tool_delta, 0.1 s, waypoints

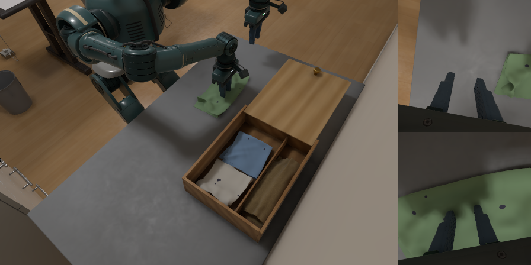R 56 725 727, 1 100 -1, -56 0 -83, 29. L 179 625 910, -1 100 0, -57 0 -82, 32. Base. Camera 739, -5 80 59, 100 6 0

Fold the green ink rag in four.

R500501505500500500490 L500501501500500501500 B500500500
